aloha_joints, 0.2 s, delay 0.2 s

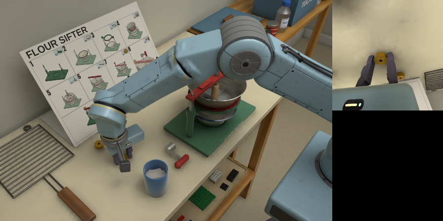R joints -40 54 -2 74 -15 60 36, 549 396 834, 1 0 -100, 24 97 0, 29. Torso joints 479. Camera 101 701 1509, 49 -55 -68, -75 -66 0
[-0.698, 0.945, -0.028, 1.298, -0.260, 1.047, 0.632, 0.40, 0.479]

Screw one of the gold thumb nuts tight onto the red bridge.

[-0.697, 0.942, -0.028, 1.301, -0.261, 1.050, 0.630, 0.00, 0.479]
